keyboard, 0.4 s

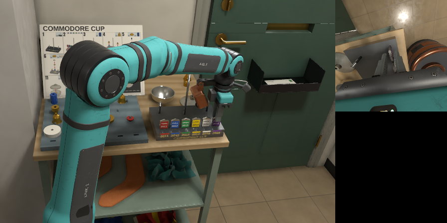R 245 726 1048, 0 100 0, 19 0 -98, 19. Camera 1590, 5 57 82, 100 -8 0

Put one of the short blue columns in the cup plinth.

> a73 r22 s17 e5 z11
